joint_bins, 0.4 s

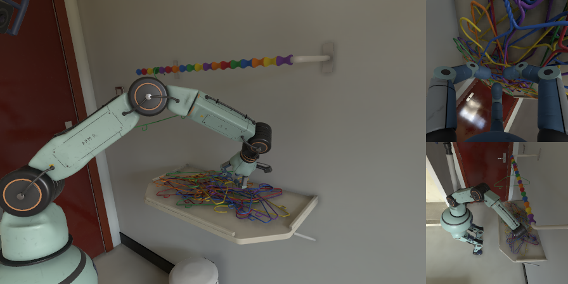R joints 38 45 71 47 76 122, 536 -229 89, 26 60 -75, -96 8 -27, 22, tips 0 -19 133, 16 9 133, -17 10 133. Torso joints 247. Base. Camera -210 -760 490, 74 62 -27, 62 -78 -7

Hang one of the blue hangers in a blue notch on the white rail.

112 131 111 94 114 162 40 128 128 128 128 128 128 128 128 128 128 128 128 128
